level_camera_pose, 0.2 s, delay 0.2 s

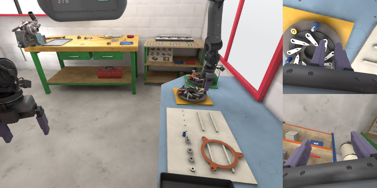R -362 354 353, 0 100 0, 95 0 30, 94. L 430 511 921, 0 100 0, -2 0 -100, 24. Base. Camera 613, -1 52 86, 100 1 0
R410589338500600500595500530094 L607628480500600500498500400024 B500500500

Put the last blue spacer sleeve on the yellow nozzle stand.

R410588338 L592628455500600500503500400028
